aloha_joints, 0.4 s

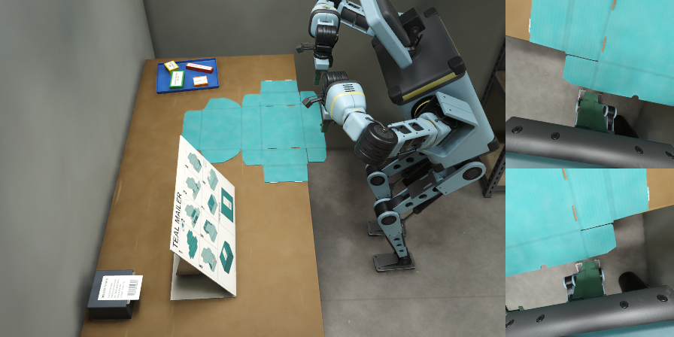R joints 134 39 -82 123 -80 97 -94, 417 -137 109, 10 1 -99, -2 -100 -1, 0. L joints 148 39 -98 122 -74 85 -99, 420 137 110, 9 -2 -100, -1 -100 1, 0. Torso joints 334. Base. Camera 658 1433 1323, 1 -68 -74, -100 2 -4
[2.586, 0.686, -1.717, 2.138, -1.285, 1.480, -1.734, 0.00, 2.333, 0.682, -1.431, 2.153, -1.392, 1.691, -1.636, 0.00, 0.334, 0.000, 0.000, 0.000]

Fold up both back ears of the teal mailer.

[2.523, 0.775, -1.777, 1.956, -1.491, 1.426, -1.992, 0.00, 2.282, 0.796, -1.475, 1.987, -1.613, 1.630, -1.937, 0.00, 0.335, 0.000, 0.000, 0.000]
